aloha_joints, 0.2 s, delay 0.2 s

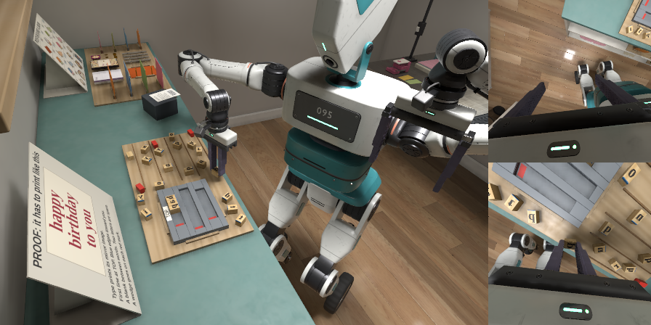R joints 92 70 -88 136 -87 92 67, 315 -260 54, 0 0 -100, -2 -100 0, 29. L joints 150 58 -100 111 -43 115 -118, 280 265 335, 0 0 -100, 0 -100 0, 128. Torso joints 271. Base. Camera 928 330 779, -61 -48 -63, -64 76 5
[2.625, 1.006, -1.744, 1.943, -0.745, 2.009, -2.062, 1.00, 1.607, 1.223, -1.539, 2.372, -1.515, 1.606, 1.173, 0.22, 0.271, 0.000, 0.000, 0.000]

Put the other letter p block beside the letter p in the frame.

[2.625, 1.006, -1.743, 1.943, -0.745, 2.009, -2.062, 1.00, 1.659, 1.094, -1.487, 2.181, -1.447, 1.676, 1.574, 0.00, 0.271, 0.000, 0.000, 0.000]
